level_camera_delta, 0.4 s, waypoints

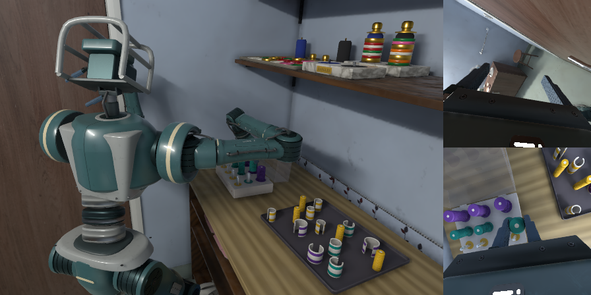R 144 485 1123, 41 90 13, 31 0 -95, 30. L -564 215 1145, -87 44 -22, 35 87 36, 110. Base. Camera 667, 0 36 93, 100 -1 0

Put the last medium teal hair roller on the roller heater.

R463514534500499500496 L500500500
